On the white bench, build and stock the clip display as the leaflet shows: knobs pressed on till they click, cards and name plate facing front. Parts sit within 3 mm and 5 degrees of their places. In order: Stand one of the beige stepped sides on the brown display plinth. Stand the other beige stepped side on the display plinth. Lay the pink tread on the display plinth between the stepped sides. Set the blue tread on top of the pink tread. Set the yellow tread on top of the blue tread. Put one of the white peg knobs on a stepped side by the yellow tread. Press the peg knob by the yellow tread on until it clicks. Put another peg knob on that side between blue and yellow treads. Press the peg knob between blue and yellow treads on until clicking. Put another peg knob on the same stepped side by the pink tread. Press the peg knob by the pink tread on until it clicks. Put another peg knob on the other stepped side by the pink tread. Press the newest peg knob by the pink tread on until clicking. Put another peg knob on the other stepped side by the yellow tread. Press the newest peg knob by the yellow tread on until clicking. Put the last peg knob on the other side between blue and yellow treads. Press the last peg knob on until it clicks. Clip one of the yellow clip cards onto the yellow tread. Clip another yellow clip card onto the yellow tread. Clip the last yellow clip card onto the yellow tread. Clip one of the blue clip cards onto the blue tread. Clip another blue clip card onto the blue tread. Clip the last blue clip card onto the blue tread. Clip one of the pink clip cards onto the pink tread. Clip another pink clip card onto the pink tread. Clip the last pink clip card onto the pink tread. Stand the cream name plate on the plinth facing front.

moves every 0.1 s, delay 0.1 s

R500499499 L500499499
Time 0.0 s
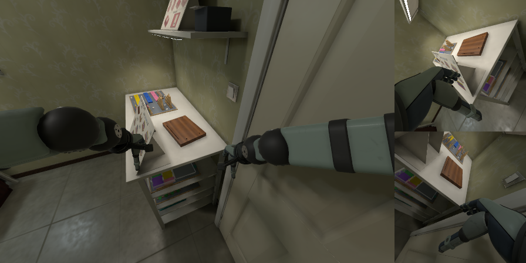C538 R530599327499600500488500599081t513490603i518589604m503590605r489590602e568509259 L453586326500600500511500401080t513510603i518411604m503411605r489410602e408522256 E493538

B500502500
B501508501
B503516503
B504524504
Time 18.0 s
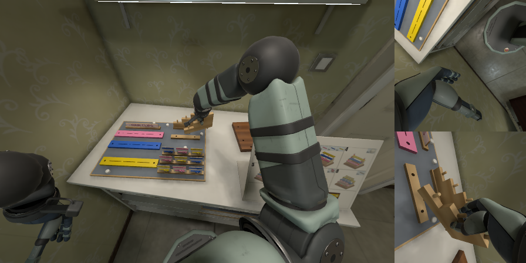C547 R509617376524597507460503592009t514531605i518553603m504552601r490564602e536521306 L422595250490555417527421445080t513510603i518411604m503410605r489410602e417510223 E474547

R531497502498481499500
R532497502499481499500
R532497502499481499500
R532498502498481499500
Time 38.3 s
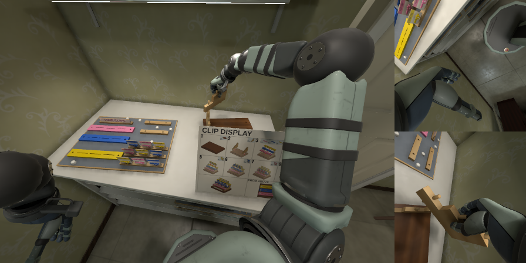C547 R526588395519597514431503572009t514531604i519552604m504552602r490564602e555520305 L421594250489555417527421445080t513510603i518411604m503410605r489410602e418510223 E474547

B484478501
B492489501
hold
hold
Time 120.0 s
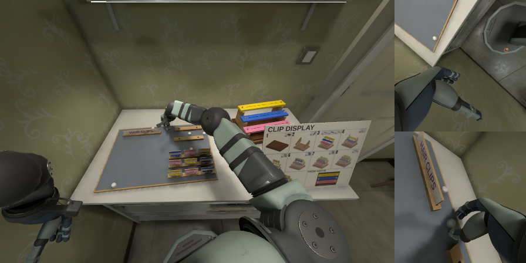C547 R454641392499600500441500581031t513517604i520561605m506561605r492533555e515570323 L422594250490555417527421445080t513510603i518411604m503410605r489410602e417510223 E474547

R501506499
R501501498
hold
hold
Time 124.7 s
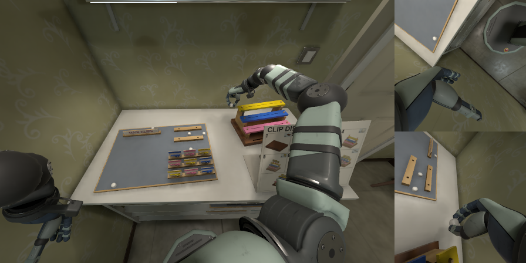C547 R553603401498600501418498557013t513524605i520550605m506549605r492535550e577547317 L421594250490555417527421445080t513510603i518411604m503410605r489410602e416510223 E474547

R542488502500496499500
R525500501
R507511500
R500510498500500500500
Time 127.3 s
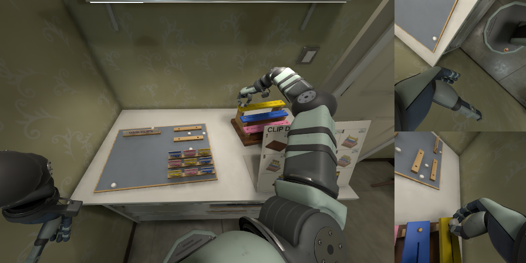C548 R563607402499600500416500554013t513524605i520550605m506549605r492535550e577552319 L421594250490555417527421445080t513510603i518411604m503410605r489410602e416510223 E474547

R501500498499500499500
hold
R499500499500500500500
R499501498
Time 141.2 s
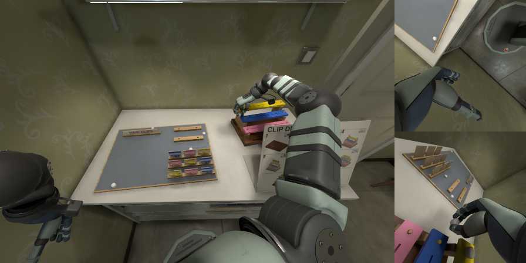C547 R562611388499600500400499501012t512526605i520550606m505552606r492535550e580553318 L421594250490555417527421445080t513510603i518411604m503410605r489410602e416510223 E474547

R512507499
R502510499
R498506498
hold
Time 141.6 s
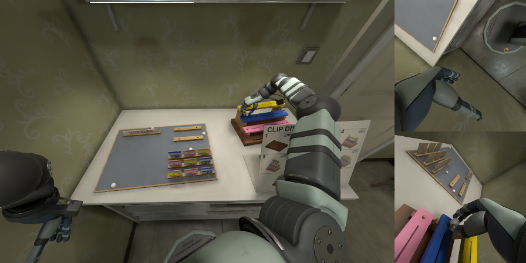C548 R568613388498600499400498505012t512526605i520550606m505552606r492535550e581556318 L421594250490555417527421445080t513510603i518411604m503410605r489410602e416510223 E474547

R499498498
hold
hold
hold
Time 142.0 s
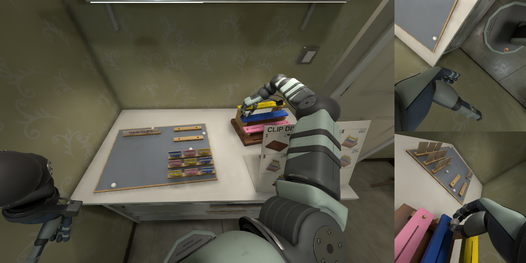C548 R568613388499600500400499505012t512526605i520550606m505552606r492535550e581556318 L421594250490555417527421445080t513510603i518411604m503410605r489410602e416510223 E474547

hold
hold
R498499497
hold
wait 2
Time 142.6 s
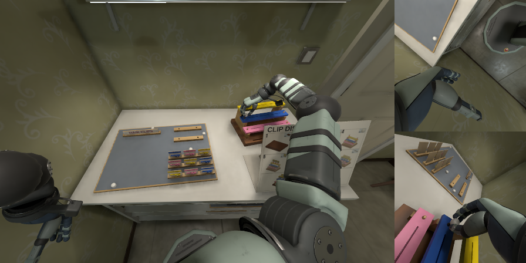C547 R567613388499600500400499505012t512526605i520550606m505552606r492535550e581556318 L421594250490555417527421445080t513510603i518411604m503410605r489410602e416510223 E474547

R498503498501500499500
R498507497
R499505497501500500500
hold
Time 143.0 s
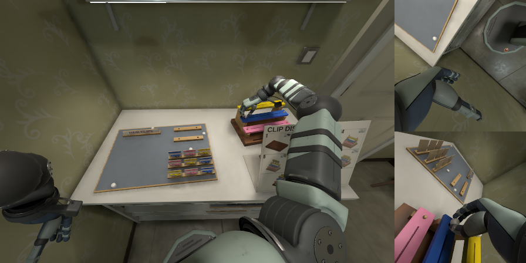C548 R567616388499600501400499505012t512526605i520550606m505552606r492535550e582555318 L421594250490555417527421445080t513510603i518411604m503410605r489410602e416510223 E474547

R499499498
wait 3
R500499498
R500500499501500499500
R500501499
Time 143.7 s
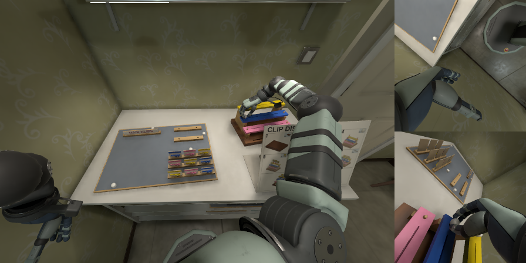C547 R567616388499600501400499505012t512526605i520550606m505552606r492535550e582555318 L421594250490555417527421445080t513510603i518411604m503410605r489410602e416510223 E474547

R499501498
R500501498t499507498i499496499r500501499
R500501498
R499502498
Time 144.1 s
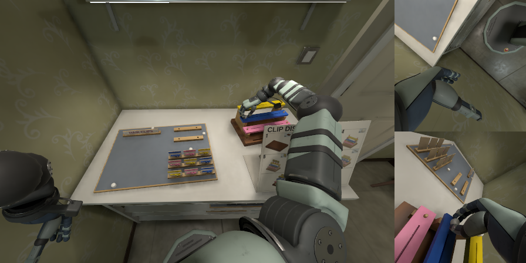C547 R567617388500600502400500505012t512526605i520550606m505552606r492535549e582556318 L421594250490555417527421445080t513510603i518411604m503410605r489410602e416510223 E474547

R499502498
hold
hold
R499499498
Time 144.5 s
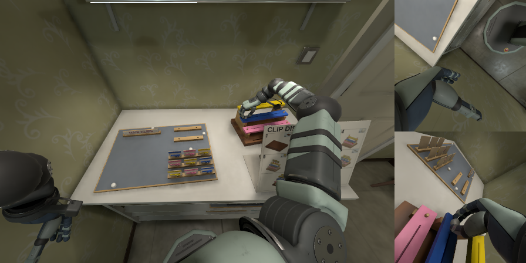C547 R567618388500600502400500505012t512526605i520550606m505552606r492536549e582556318 L421594250490555417527421445080t513510603i518411604m503410605r489410602e416510223 E474547

hold
hold
hold
hold
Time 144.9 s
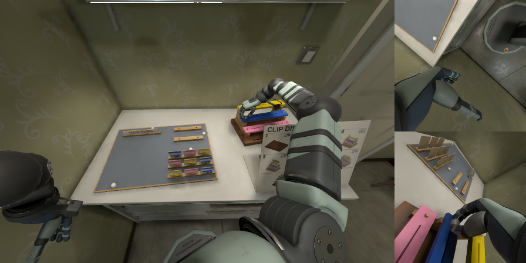C547 R567618388500600502400500505012t511526605i520549606m505552606r492536549e582556318 L421594250490555417527421445080t513510603i518411604m503410605r489410602e416510223 E474547

Rt500504499i500499499m500498499
Rt500501500i500499500m500499500
Rt500499500i500501500m500501500
Rm500501500
Rt500499500i500502500m500502500
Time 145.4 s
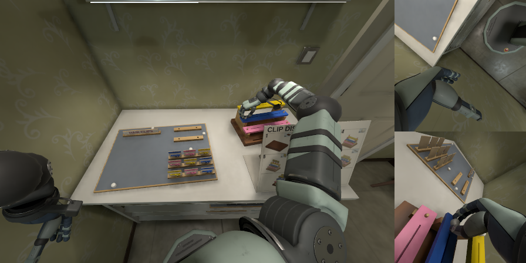C547 R567618388500600502400500505015t511525605i520550606m505553606r492536549e582556318 L421594250490555417527421445080t513510603i518411604m503410605r489410602e416510223 E474547

Rt500499500
Rt500495500i500506500m500505500
Rt501495500i500507500r500499503
Rt501497500r500499504
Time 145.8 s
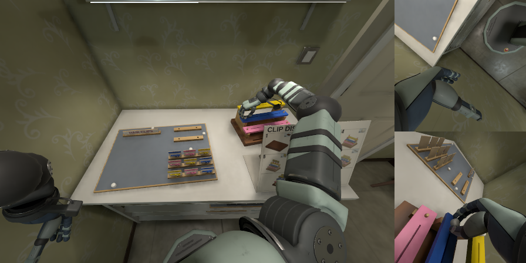C547 R567618388500600502400500505021t511522605i520554606m505556606r492536549e582556318 L421594250490555417527421445080t513510603i518411604m503410605r489410602e416510223 E474547

R500499498r500499505
Rr500499504
hold
hold
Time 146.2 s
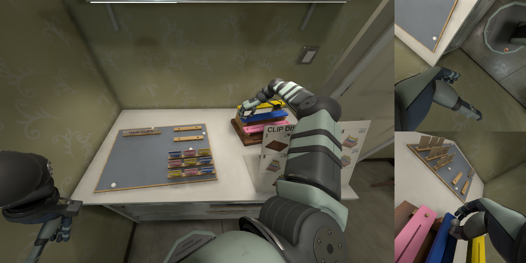C547 R567618388500600502400500505026t512520605i520558606m505559606r492534555e582556318 L421594250490555417527421445080t513510603i518411604m503410605r489410602e416510223 E474547

hold
R498495499
R496487499
R492485499499500501500
R487491500
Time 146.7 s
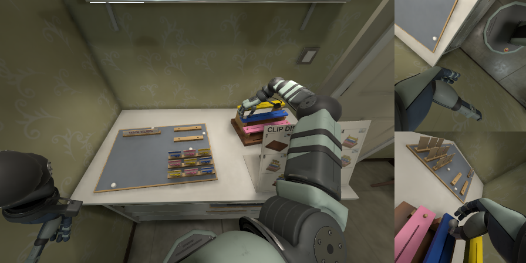C548 R566615388499600501400499505026t512520605i520558606m505559606r492534555e581555318 L421594250490555417527421445080t513510603i518411604m503410605r489410602e416510223 E474547

R488496500499500500500
R494499499
hold
hold
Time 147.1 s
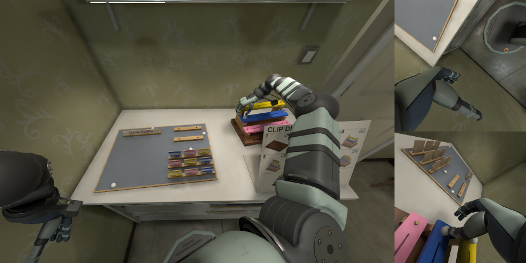C548 R563614389499600500400499505026t512520605i520558606m505559606r492534555e580554319 L421594250490555417527421445080t513510603i518411604m503410605r489410602e416510223 E474547

hold
R499498498
hold
hold
hold
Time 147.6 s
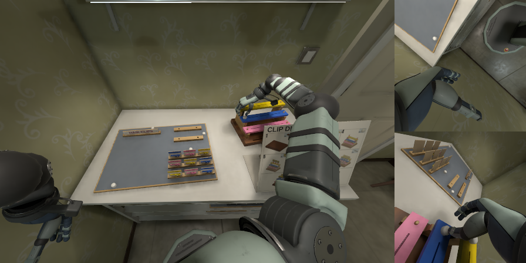C547 R562614389499600500400499505026t512520605i520558606m505559606r492534555e580554319 L421594250490555417527421445080t513510603i518411604m503410605r489410602e416510223 E474547

R499501497
R498503496
R498505497
R499506498
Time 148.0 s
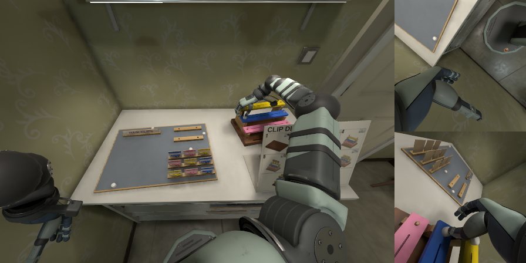C547 R562615389499600500400499505026t512520605i520558606m505559606r492534555e580554319 L421594250490555417527421445080t513510603i518411604m503410605r489410602e416510223 E474547

R500508498
R500511498
R500514499t500502499m500499499
R501516499
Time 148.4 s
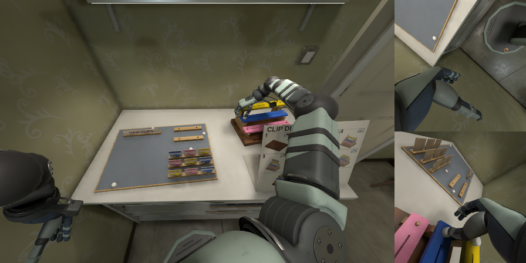C547 R562616390500600501400500504028t512518605i520558606m505558606r492534555e580555321 L421595251490555417527421444080t513510603i518411604m503410605r489410602e416510225 E474547

R501517499t501503500
R501515499t501504500
R502511499
R502505499
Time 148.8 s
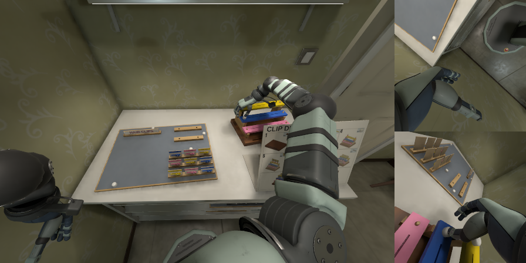C547 R562616390501600501400501504027t512519604i520558606m505558605r492534555e579555321 L421595251490555417527421445080t513510603i518411604m503410605r489410602e416510225 E474547

R502500499t501504501
R501495498t501504501
R500492497t500503501
R499492497t499500500
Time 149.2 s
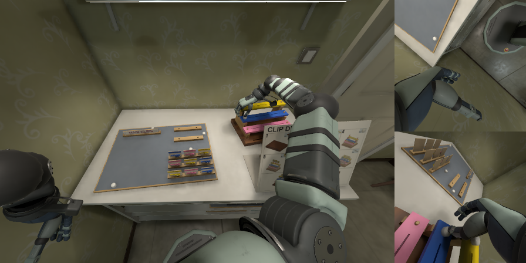C548 R562614389500600500400500505023t514523605i520558606m505558605r492534555e579554318 L421594250490555417527421445080t513510603i518411604m503410605r489410602e416510223 E474547

R499494497t499498500
hold
hold
hold
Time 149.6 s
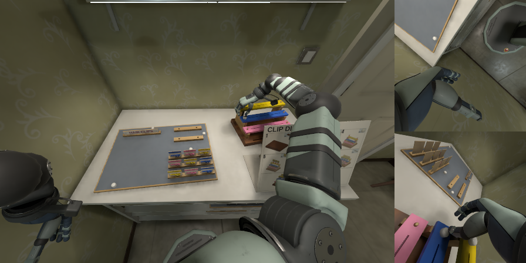C547 R562613389499600500400499505024t513521605i520558606m505558605r492534555e580553318 L421594250490555417527421445080t513510603i518411604m503410605r489410602e416510223 E474547

hold
hold
R494493495500498500500t500499500m500501501
R486489491500496500500t500497500i500503500m500504501
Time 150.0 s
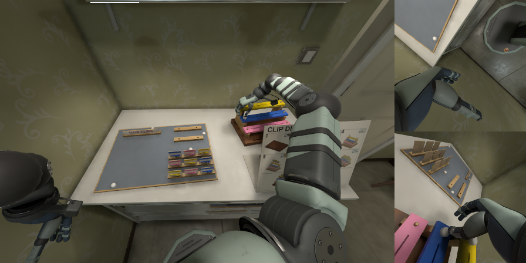C548 R561612388499600500400499503025t513521605i520558606m505558605r492534555e579553318 L421594250490555417527421445080t513510603i518411604m503410605r489410602e416510223 E474547

R472497484500493500500m500503500
R461508477500489500500
R456513475500488500500
R455514475500488500500e490491501
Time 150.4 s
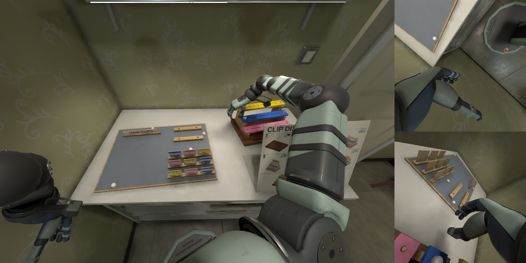C547 R546614380499600500401499489030t513518605i520561606m505561605r492534555e577545317 L421594250490555417527421445080t513510603i518411604m503410605r489410602e416510223 E474547

R455514475500488501500
R455514475500487501500
R456514475500487500500
R455513475501487500500
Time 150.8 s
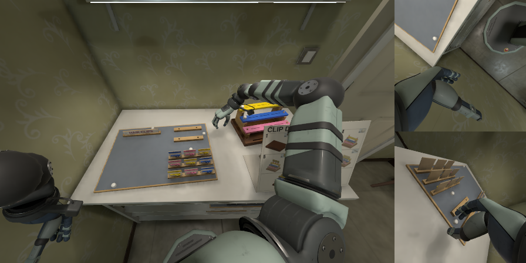C547 R526621370499600499405499470030t513518605i520561606m505561605r492534555e570543318 L421594250490555417527421445080t513510603i518411604m503410605r489410602e416510223 E474547

R455513475501488500500
R456514475500488500500
R455513476500488501500
R456514476500488501500
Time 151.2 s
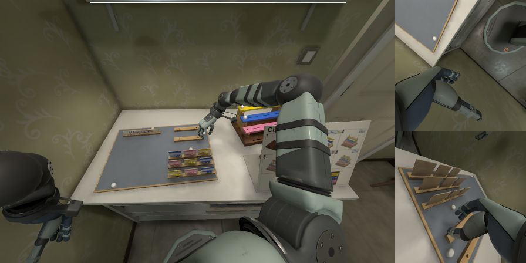C547 R506627360499600500412499453030t513518605i520561606m505561605r492534555e559543322 L422594250490555417527421445080t513510603i518411604m503410605r489410602e416510223 E474547

R460514478500489500500
R466514481500490500500
R480516488
R493516495500498501500
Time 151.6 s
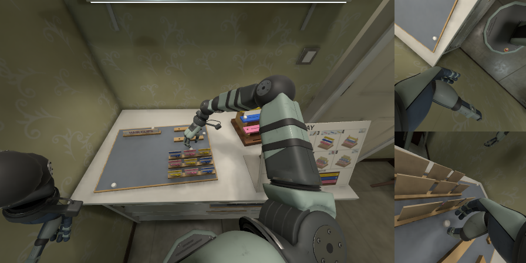C547 R492634352499600500419499441030t513518605i520561606m505561605r492534555e549546324 L422594250490555417527421445080t513510603i518411604m503410605r489410602e417510223 E474547

R500509499
R502503499
hold
hold
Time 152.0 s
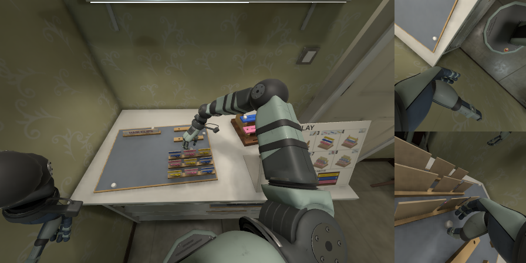C547 R492637352498600499420498441030t513518605i520561606m505561605r492534555e548548325 L422594250490555417527421445080t513510603i518411604m503410605r489410602e416510223 E474547

hold
R500499499
hold
R501499500
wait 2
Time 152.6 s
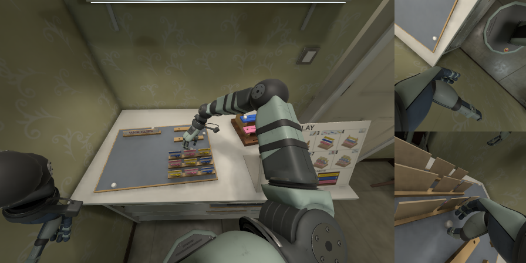C547 R492637352498600500420498441030t513518605i520561606m505561605r492534555e548548325 L422594250490555417527421445080t513510603i518411604m503410605r489410602e416510223 E474547

hold
R500507499
R500513499500500499500
R500514499
R500511499
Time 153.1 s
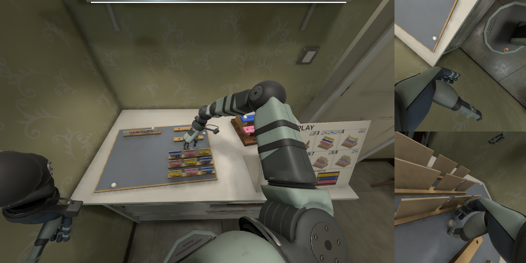C547 R492641352499600499420499441030t513518605i520561606m505561605r492534555e547551326 L422594250490555417527421445080t513510603i518411604m503410605r489410602e416510223 E474547

R500506498501501500500
hold
hold
hold
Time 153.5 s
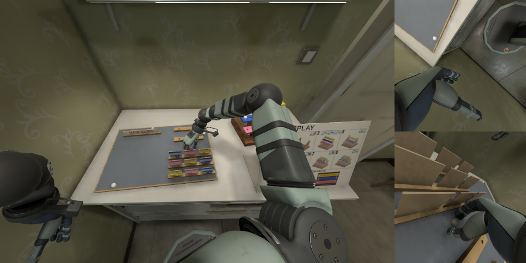C547 R492643352499600500419499441030t513518605i520561606m505561605r492534555e547551326 L422594250490555417527421445080t513510603i518411604m503410605r489410602e416510223 E474547

hold
Rt500504500i500497500m500499500
Rt500507500i500494500m500495500
Ri500494500
Rt500506500i500494500m500495500
